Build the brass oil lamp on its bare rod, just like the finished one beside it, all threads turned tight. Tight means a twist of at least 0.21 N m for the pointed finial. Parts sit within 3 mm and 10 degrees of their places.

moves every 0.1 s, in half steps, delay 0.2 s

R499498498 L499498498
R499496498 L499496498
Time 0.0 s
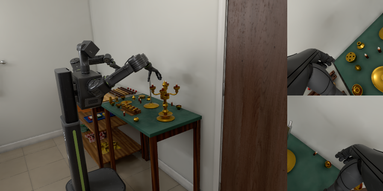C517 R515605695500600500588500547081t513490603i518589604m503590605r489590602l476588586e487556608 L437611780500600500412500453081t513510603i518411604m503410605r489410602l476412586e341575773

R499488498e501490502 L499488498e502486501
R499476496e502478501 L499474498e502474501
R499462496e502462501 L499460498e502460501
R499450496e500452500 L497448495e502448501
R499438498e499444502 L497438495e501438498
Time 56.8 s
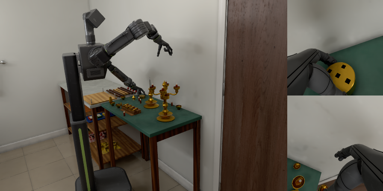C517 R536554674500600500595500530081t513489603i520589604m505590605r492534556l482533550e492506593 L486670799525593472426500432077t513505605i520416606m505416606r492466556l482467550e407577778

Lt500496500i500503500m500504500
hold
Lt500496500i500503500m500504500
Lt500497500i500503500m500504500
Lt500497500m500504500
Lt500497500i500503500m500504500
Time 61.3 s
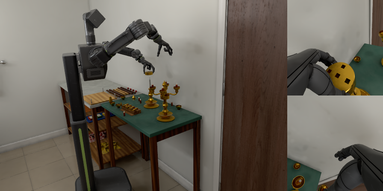C517 R536554674500600500595500530081t513489603i520589604m505590605r492534556l482533550e492506593 L507598738502593463400501496062t513498605i520423605m505424605r491464547l482465543e415542783

hold
hold
hold
hold
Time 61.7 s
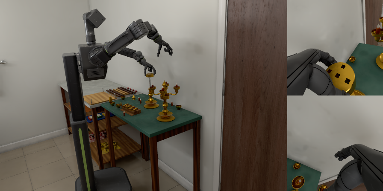C517 R536554674500600500595500530081t513489603i520589604m505590605r492534556l482533550e492506593 L508602734500593463400500500062t513498605i520423605m505424605r491464547l482465543e419543782

L499506498501498498500
L497518497
L497528497501498498500
L497532497
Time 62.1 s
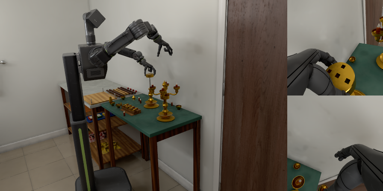C517 R536554674500600500595500530081t513489603i520589604m505590605r492534556l482533550e492506593 L508603734500593463400500500062t513498605i520423605m505424605r491464547l482465543e419543782

L497536497
L497542497
L497554497e516518494
L499566498t500482499e519524493
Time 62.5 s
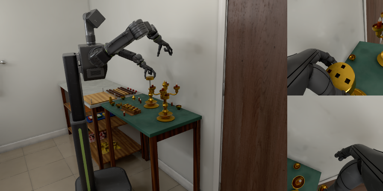C517 R536554674500600500595500530081t513489603i520589604m505590605r492534556l482533550e492506593 L508609734501593463400501499062t513498605i520423605m505424605r491464547l482465543e419546782

L498572499e524528490
L499570498e522534489
L497560497e522528489
L496544499
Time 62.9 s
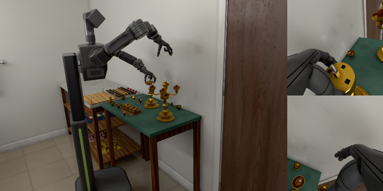C517 R536554674500600500595500530081t513489603i520589604m505590605r492534556l482533550e492506593 L508620734501593463400501499062t512498605i520424605m505424605r491464547l482465543e422549781

L496524499
Lt503481500
hold
hold
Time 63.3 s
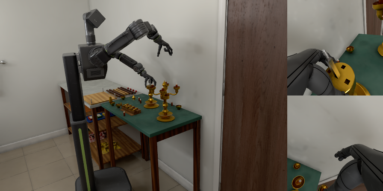C517 R536554674500600500595500530081t513489603i520589604m505590605r492534556l482533550e492506593 L508628734501593463400501499062t512498605i520424605m505424605r491464547l482465543e424553780

hold
L499496498t501491500i499504500m500505499
L499494498t499500500i500501500m500500501
L498490499t500501500i500499500m500499500
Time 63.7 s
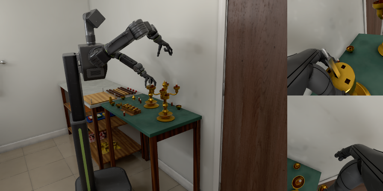C517 R536554674500600500595500530081t513489603i520589604m505590605r492534556l482533550e492506593 L508628734501593463400501499062t513498605i520424605m505424605r491464547l482465543e424554780

L498484501t500501500i500498500m500498500
L496474507t500501500i500497500m500498499
L497464512t500502500i500497500m500497500
L498456516t500505500i500495500m500494500r500500501l500500502
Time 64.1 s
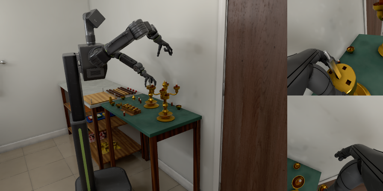C517 R536554674500600500595500530081t513489603i520589604m505590605r492534556l482533550e492506593 L508627734501593463400501499066t512501605i520422605m505422605r491464547l482465543e424553780

L496456515t500504500r500502505l500501503
L497468510l500502505
Li500499500r500501503
Lr500500502l500500503
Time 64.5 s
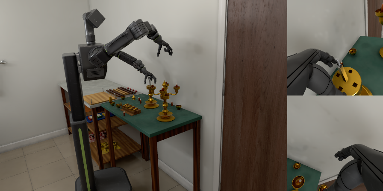C517 R536554674500600500595500530081t513489603i520589604m505590605r492534556l482533550e492506593 L508620737501593464400501499076t512505605i520417605m505417605r491466550l482466545e421550781

Lr500500502l501500501
Ll501500501
L497498497r500500502l501500501
L492490508505498497500t500494500i500506500m500505500r500500502l500500501
L484476527512496495500t500489500i500511500m500511500l500500501
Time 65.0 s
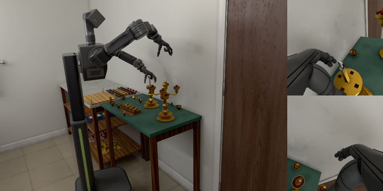C517 R536554674500600500595500530081t513489603i520589604m505590605r492534556l482533550e492506593 L508619737501593464400501499077t512506604i520416605m505416605r491466554l482467549e421549782

L469458552521494491500t500489500i500511500m500512500
L450446569528492489500t500499500i500499500m500501500
L430446581530490488500t501493500i500504500m500504500r500500499l501500499
L412454580529488485500t500496500r501500500l501500500
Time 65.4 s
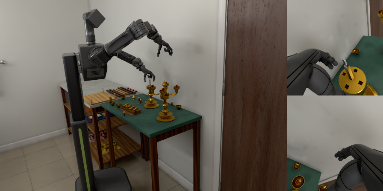C517 R536554674500600500595500530081t513489603i520589604m505590605r492534556l482533550e492506593 L506616741504595469400503497058t512496605i520426605m505426605r491466555l482467550e416548783

L396470571525490486500t500495500i500502500
L382488559520492489500t500501500i500500499r500500501
L375506547513494491500t500498500i500502500m500502500
L372522538508496494500t501490499i499506500m500505499r499500498l500500499
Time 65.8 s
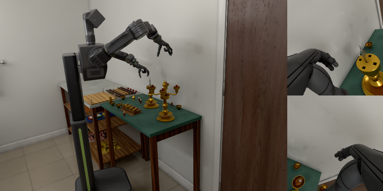C517 R536554674500600500595500530081t513489603i520589604m505590605r492534556l482533550e492506593 L493608755513598485401512493050t513492605i520429606m505429605r492466555l482467550e397547786

L372534529503496497500t500499500i500502501m500501500r500500499l499500500
L372546521t500502500i500499500m500499500r500500501l500500501e381504457
L375554516498500499500i500498500r500500501l500500501e392502454
L378558514496500501500t500503500
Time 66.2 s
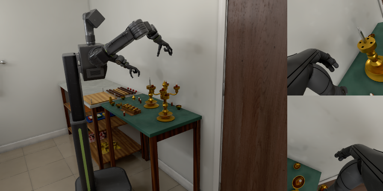C517 R536554674500600500595500530081t513489603i520589604m505590605r492534556l482533550e492506593 L473611763518598492402518490042t513486604i520432606m505432605r492466554l482467549e373548782

L380564513493500502500
L382568514494502507500
L386572515494502507500
L389576518494504509500
